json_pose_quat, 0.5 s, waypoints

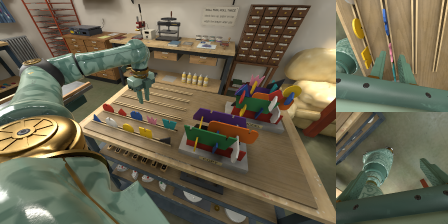R 354 -289 293, 0 0 -100, 0 -100 0, 110. L 385 500 165, -1 0 -100, 100 7 -1, 26. Base. Head 46 41. Camera 118 61 522, 52 54 -66, 72 -69 0
{"right": {"position": [0.354, -0.289, 0.293], "rotation": [0.000, -1.000, 0.000, 0.000], "gripper": 0.110}, "left": {"position": [0.385, 0.500, 0.165], "rotation": [0.003, -0.683, -0.731, 0.003], "gripper": 0.026}, "base": [0.000, 0.000, 0.000], "head": [0.803, 0.715]}

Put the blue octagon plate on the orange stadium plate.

{"right": {"position": [0.354, -0.290, 0.293]}, "left": {"position": [0.352, 0.552, 0.122], "rotation": [0.005, -0.536, -0.844, 0.000]}}
